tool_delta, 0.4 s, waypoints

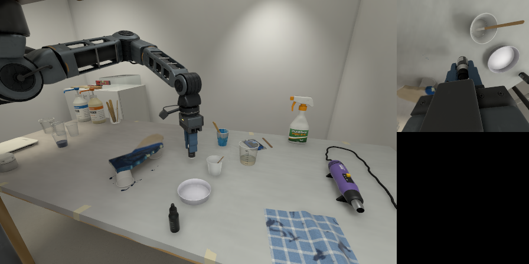R -35 300 613, 0 100 -1, 41 -1 -91, 26. Camera 397, -1 37 93, 100 3 0

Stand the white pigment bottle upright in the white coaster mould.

R462603502500500499474
